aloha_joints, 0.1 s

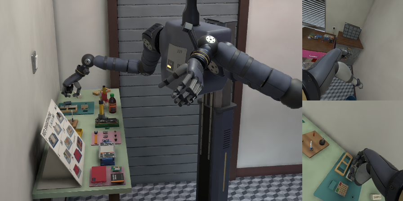R joints -28 43 48 90 55 -63 -14, 320 -672 86, -3 -3 -100, 93 -36 -2, 2, tips 18 34 106, 18 60 108, 6 43 74, -10 40 66, -22 39 60. L joints -26 80 56 143 47 -91 130, 444 410 465, 81 -19 -56, -25 -97 -2, 96, tips 15 12 123, 21 -106 124, 4 -106 125, -13 -107 122, -28 -104 102. Torso joints 700. Base. Camera 1118 1365 872, -51 -79 -35, -84 54 0
[-0.451, 1.400, 0.980, 2.500, 0.821, -1.596, 2.272, 1.00, 0.015, 0.012, 0.123, 0.021, -0.106, 0.124, 0.004, -0.106, 0.125, -0.013, -0.107, 0.122, -0.028, -0.104, 0.102, -0.486, 0.751, 0.844, 1.573, 0.967, -1.095, -0.243, 0.02, 0.018, 0.034, 0.106, 0.018, 0.060, 0.108, 0.006, 0.043, 0.074, -0.010, 0.040, 0.066, -0.022, 0.039, 0.060, 0.700, 0.000, 0.000, 0.000]

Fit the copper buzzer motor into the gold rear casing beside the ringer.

[-0.451, 1.401, 0.979, 2.500, 0.821, -1.597, 2.274, 1.00, 0.015, 0.012, 0.123, 0.021, -0.106, 0.124, 0.004, -0.106, 0.125, -0.013, -0.107, 0.122, -0.028, -0.104, 0.102, -0.402, 0.815, 0.812, 1.321, 1.061, -1.022, -0.409, 0.02, 0.018, 0.035, 0.106, 0.018, 0.059, 0.108, 0.006, 0.044, 0.075, -0.010, 0.040, 0.066, -0.021, 0.039, 0.060, 0.700, 0.000, 0.000, 0.000]
